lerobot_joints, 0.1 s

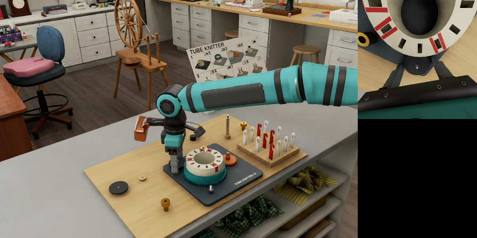R joints -27 7 98 0 75 -13, 644 303 40, 0 0 -100, -65 76 0, 70. Camera -82 839 674, 71 -54 -46, -63 -78 -5
{"j1.pos": -27.5, "j2.pos": 6.7, "j3.pos": 98.4, "j4.pos": 0.0, "j5.pos": 74.9, "j6.pos": -12.9, "grip.pos": 63}

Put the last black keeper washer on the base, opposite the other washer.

{"j1.pos": -27.5, "j2.pos": 6.5, "j3.pos": 97.9, "j4.pos": 0.0, "j5.pos": 75.5, "j6.pos": -12.9, "grip.pos": 63}
